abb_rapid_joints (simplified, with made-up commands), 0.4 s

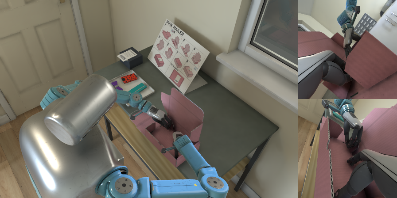R joints 84 35 -106 102 50 -35 36, 486 -58 16, 2 2 -100, 62 78 3, 96, tips 15 -9 123, 21 102 125, 4 104 125. L joints 49 40 -66 87 128 -23 -87, 525 60 30, 31 -50 -81, -22 79 -58, 0, tips 15 -41 124, 22 -51 125, 4 -49 125. Torso joints 284. Base. Camera -59 -551 1173, 41 54 -74, 80 -61 0
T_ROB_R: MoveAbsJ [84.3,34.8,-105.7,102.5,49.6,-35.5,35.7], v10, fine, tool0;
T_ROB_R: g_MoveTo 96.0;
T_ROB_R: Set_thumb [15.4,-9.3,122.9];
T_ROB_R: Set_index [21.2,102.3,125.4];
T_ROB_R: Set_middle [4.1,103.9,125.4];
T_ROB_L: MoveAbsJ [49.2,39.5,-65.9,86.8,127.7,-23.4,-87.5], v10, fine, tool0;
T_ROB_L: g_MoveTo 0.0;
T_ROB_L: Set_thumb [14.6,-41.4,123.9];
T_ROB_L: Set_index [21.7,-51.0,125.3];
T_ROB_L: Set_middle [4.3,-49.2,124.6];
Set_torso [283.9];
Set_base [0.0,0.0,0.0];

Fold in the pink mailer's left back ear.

T_ROB_R: MoveAbsJ [83.6,34.4,-106.3,101.4,49.9,-35.1,35.3], v20, fine, tool0;
T_ROB_R: g_MoveTo 82.7;
T_ROB_R: Set_thumb [16.0,-4.8,123.8];
T_ROB_R: Set_index [21.1,103.2,125.4];
T_ROB_R: Set_middle [4.9,102.5,126.2];
T_ROB_L: MoveAbsJ [42.0,46.0,-57.1,87.9,134.9,-32.4,-89.3], v150, fine, tool0;
T_ROB_L: g_MoveTo 0.1;
T_ROB_L: Set_thumb [14.9,-43.5,122.5];
T_ROB_L: Set_index [21.4,-48.7,124.5];
T_ROB_L: Set_middle [4.4,-49.3,124.2];
Set_base [0.0,-0.1,0.0];
